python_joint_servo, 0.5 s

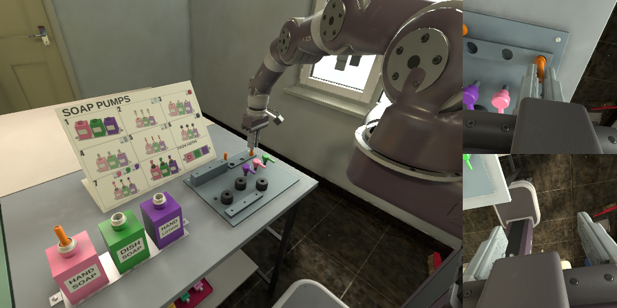R joints 17 3 17 119 0 40 -16, 349 -277 361, 0 0 -100, 0 -100 0, 94. L joints -29 81 14 39 0 45 29, 527 -63 56, 1 0 -100, 0 -100 0, 10. Torso joints 860. Base. Camera 35 536 519, 59 -59 -55, -68 -73 5
right.servo_j([0.290, 0.061, 0.297, 2.081, -0.006, 0.700, -0.285])
right.gripper.move(0.094)
left.servo_j([-0.498, 1.419, 0.252, 0.687, -0.008, 0.777, 0.501])
left.gripper.move(0.010)
torso.move(0.860)
base.move(0.000, 0.000, 0.000)

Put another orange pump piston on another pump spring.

left.servo_j([-0.345, 0.989, 0.479, 1.073, -0.009, 0.595, 0.350])
left.gripper.move(0.009)
